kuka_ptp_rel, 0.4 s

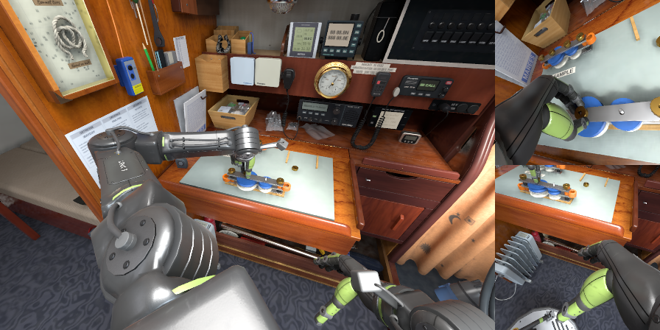R joints 24 -6 -44 119 -146 101 -144, 281 141 64, -42 30 -86, 73 67 -12, 96, tips 15 -12 123, 21 106 124, 4 106 125, -13 107 122, -28 104 102. L joints 115 102 -119 123 45 -88 90, 332 535 69, 0 1 -100, -39 -92 -1, 15, tips 18 -32 124, 22 -63 125, 4 -60 124, -10 -42 56, -22 -42 51. Torso joints 347. Base. Head 59 38. Camera 63 77 527, 40 67 -62, 86 -51 0

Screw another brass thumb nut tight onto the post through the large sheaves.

L: PTP_REL {A1 -0.59, A2 2.18, A3 0.95, A4 0.73, A5 -0.82, A6 3.28, A7 -5.06}
L: GRIP(0.5)
L: SET_thumb({thumb_x -1.1, thumb_y 0.1, thumb_z 0.1})
L: SET_ring({ring_x -1.0, ring_y -1.2, ring_z 0.0})
